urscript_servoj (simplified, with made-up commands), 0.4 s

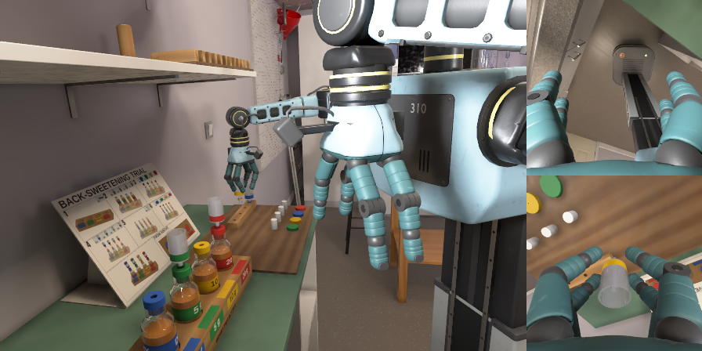R joints 84 108 -88 109 -90 86 149, 319 -533 183, 0 -2 -100, 84 54 -1, 24, tips 19 -20 131, 19 20 131, -19 23 132, -19 -23 131. L joints 115 64 -88 131 -65 101 -20, 331 200 331, 0 0 -100, 0 -100 0, 112, tips 19 66 131, 19 -66 131, -19 -66 131, -19 66 131. Torso joints 831. Base. Camera 517 514 485, -24 -94 -25, -96 26 -6
right: servoj([1.4624, 1.8837, -1.5335, 1.9013, -1.5769, 1.4961, 2.5931])
right: rq_move(200)
right: set_thumb([0.019, -0.020, 0.131])
right: set_index([0.019, 0.020, 0.131])
right: set_middle([-0.019, 0.023, 0.132])
right: set_ring([-0.019, -0.023, 0.131])
left: servoj([2.0135, 1.1136, -1.5403, 2.2846, -1.1370, 1.7608, -0.3549])
left: rq_move(0)
left: set_thumb([0.019, 0.066, 0.131])
left: set_index([0.019, -0.066, 0.131])
left: set_middle([-0.019, -0.066, 0.131])
left: set_ring([-0.019, 0.066, 0.131])
set_torso([0.831])
set_base([0.000, 0.000, 0.0000])

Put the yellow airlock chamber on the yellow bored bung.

right: servoj([1.4807, 1.7645, -1.4495, 2.1859, -1.5417, 1.5890, 2.6680])
right: rq_move(199)
right: set_index([0.019, 0.021, 0.131])
right: set_middle([-0.019, 0.009, 0.128])
right: set_ring([-0.019, -0.009, 0.127])
left: servoj([2.0134, 1.1147, -1.5401, 2.2847, -1.1372, 1.7603, -0.3556])
set_base([0.000, 0.000, 0.0003])
